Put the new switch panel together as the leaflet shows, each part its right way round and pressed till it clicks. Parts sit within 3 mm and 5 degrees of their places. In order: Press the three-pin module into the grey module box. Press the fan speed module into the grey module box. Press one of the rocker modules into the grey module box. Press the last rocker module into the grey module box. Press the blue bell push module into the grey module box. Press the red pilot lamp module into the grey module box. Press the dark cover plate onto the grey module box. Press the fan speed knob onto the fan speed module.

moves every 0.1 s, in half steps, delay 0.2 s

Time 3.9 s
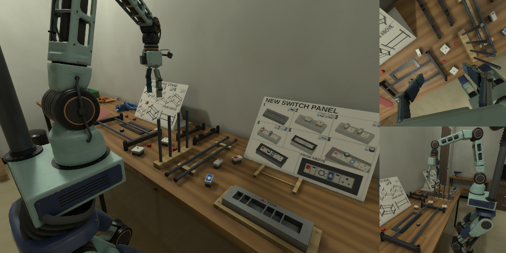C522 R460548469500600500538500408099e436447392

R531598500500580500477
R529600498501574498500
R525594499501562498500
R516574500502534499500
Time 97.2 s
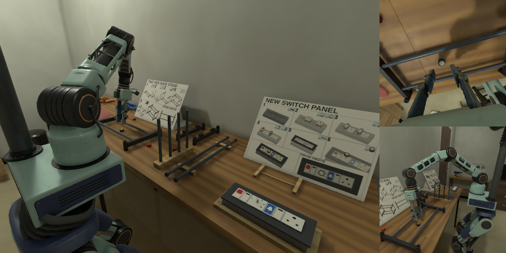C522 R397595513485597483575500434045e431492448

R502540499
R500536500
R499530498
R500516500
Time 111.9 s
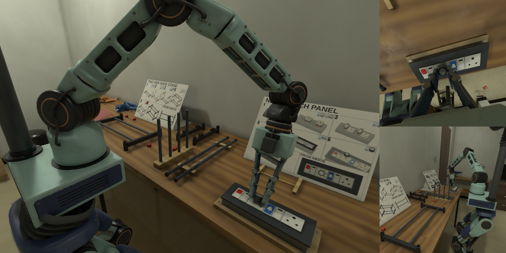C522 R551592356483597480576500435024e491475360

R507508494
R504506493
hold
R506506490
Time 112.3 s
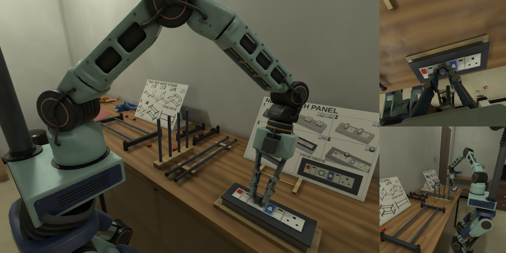C522 R551592356482597481576501435024e491476360

R503506489
R503506487
hold
R500506485
R498506486
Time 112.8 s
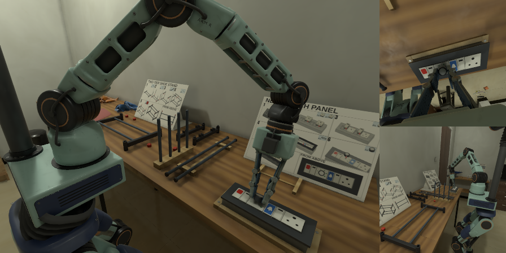C522 R551592355482597482576501435024e491476359

R497506488
R497506490496502501500
R496506495
R497506497498502501500
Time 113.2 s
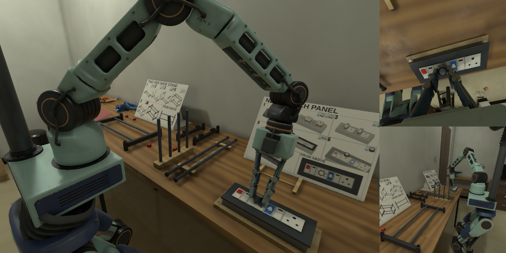C522 R551592355483597481576501434024e490475359

R498506499498502501500
R498508501
hold
hold
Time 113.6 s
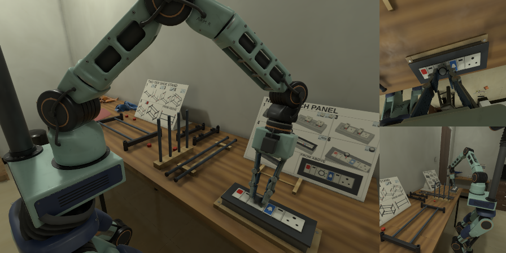C522 R551592356483597480575500434024e490475360

hold
R497506503
R495508504
hold
R494506508
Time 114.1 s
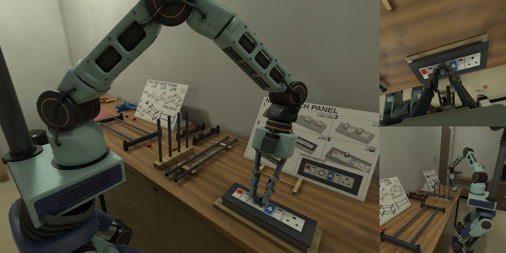C522 R551592356483597480575499434024e490475360

R494508508
R496508507
R498508509
R501508510
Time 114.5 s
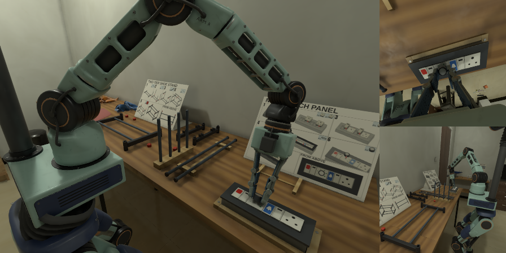C522 R551592356483596480575499434024e490475361

R501508512
R502508514
R501508512
R504508514
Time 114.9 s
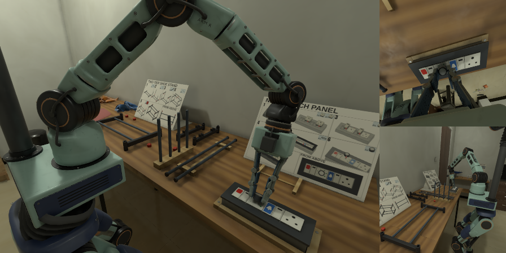C522 R551592356483596479575499434024e491475361

R506508513
R508508512
R507506511
R506506507502498499500
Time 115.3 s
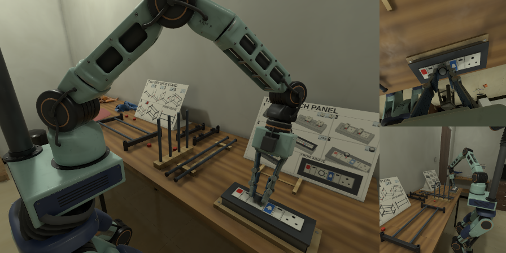C522 R551592356482596479575500433024e491476361

R504508505498498501500
R503510503497500503500
R501510502
R500512500499500502500
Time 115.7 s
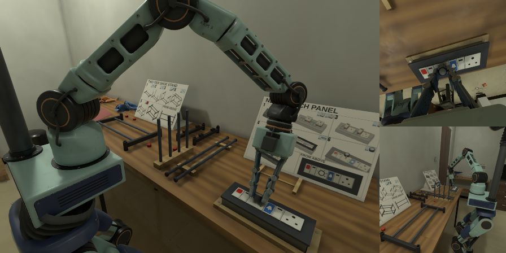C522 R552592357480595477575500434024e492477362

R498514501
R498516499497500503500
R498518499
R497520497499500502500
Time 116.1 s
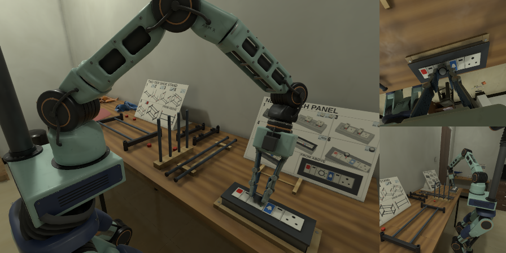C522 R552592357479594475575499434024e493478363

R497522497499500502500
R502502499500500500500
hold
hold
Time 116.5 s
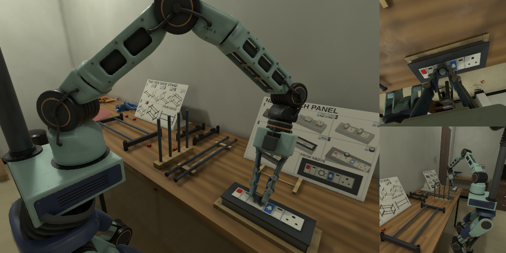C522 R552592357478594474575499434024e493478364

hold
hold
R500500500
R500498500500500500513
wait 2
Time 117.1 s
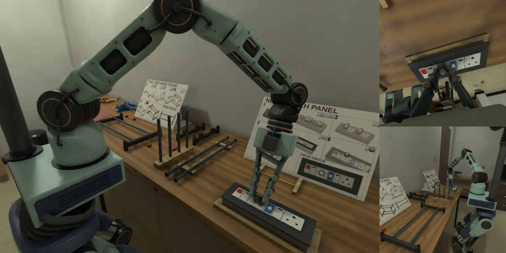C522 R552592356479594475575499434024e493478364

hold
R500498500502500499496
R496492495513500488500
R495486489527500476500
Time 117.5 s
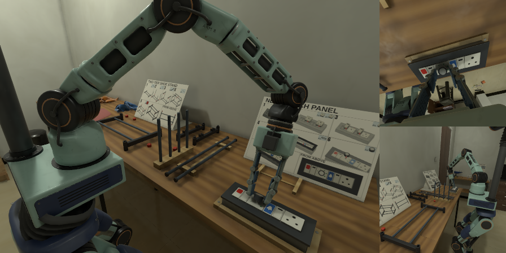C522 R552592357479594475575499434037e493478363

R492484486534500472500
R493488489534500474500
R496496495522500484500
R499502498509500494479
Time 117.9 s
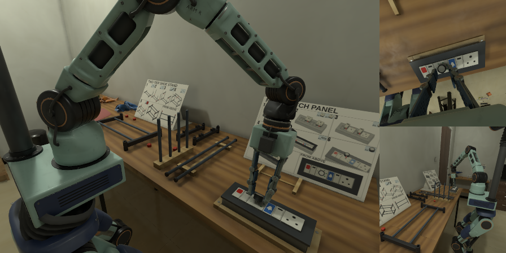C522 R550589354497600497575500434033e481467352

R501504502
hold
hold
hold
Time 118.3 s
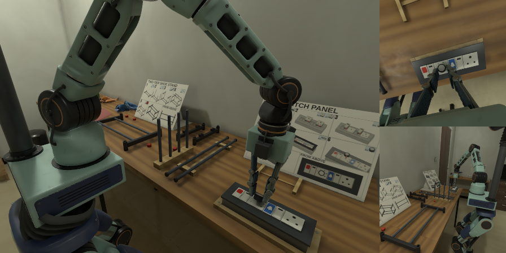C522 R550589354500600501575500434022e479466350

hold
R502504499
R502512499
R502522499
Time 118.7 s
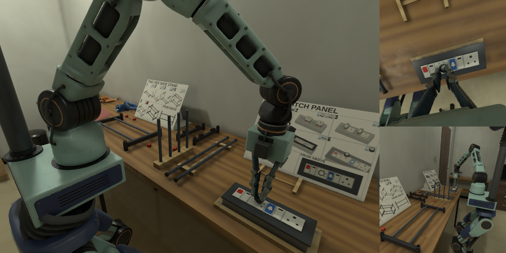C522 R550589354500600501575500434013e479466350

R502530499
R502538499
R502542499
R502544499
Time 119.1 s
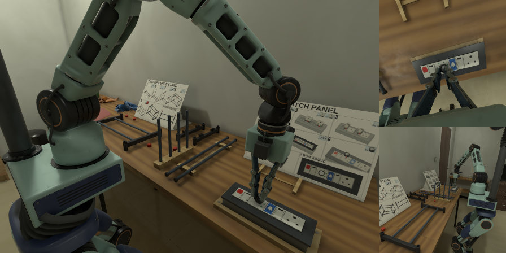C522 R550589354500600500575500434014e480467350

hold
hold
R505546503
R505550503
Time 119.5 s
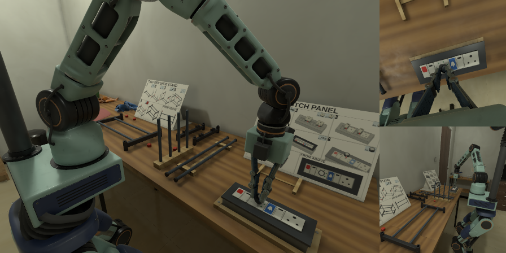C522 R550589354501600500575500434014e480467350

R505550503501500502497
hold
hold
hold
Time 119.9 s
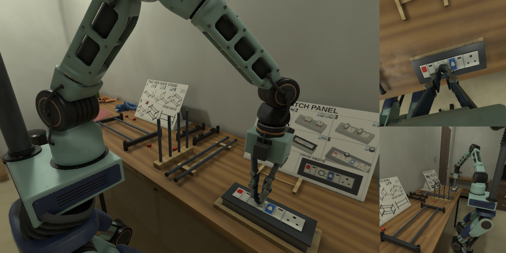C522 R550589354501600500575499434014e480467350

hold
R502542501
R502536501
R502528499
R500522500
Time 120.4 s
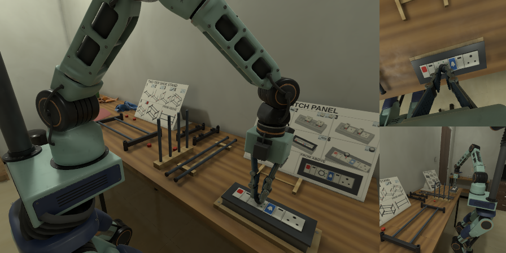C522 R550589354501600500575500434014e480467350

R499518498501502502503
R499512498
R499508496
R497504497500500500497
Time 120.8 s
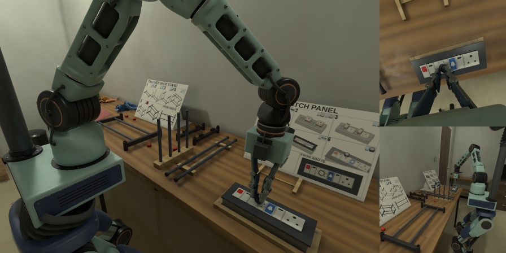C522 R550589353500600500575500434017e479466350

R497500497
R499498496499500502492
R499496498
R501494498500500500505
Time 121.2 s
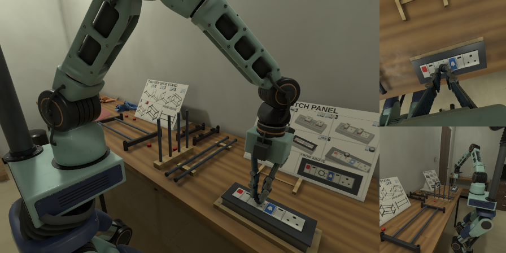C522 R549589353500600500575500434013e479466350

R501492498
R500488500499500498524
R503486503
R505488503500500500519
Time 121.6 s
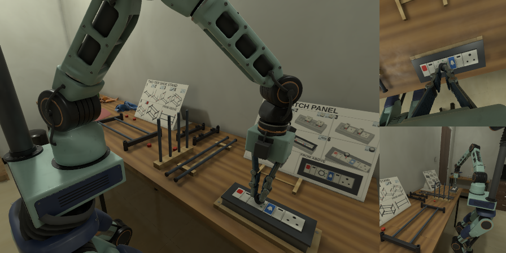C522 R549587353500600500575501434020e478465350

R507494502
R506498500
R504500501
hold
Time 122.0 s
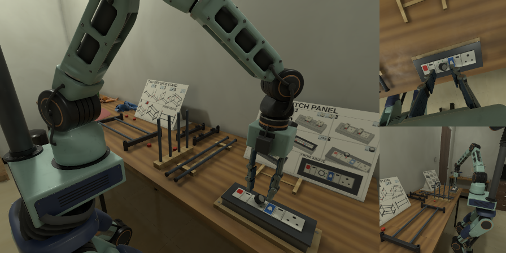C522 R550585353500600500575500434044e478465351

R500500500
hold
R500500500501502502500
R501502498500514506500
R503504497499532513500
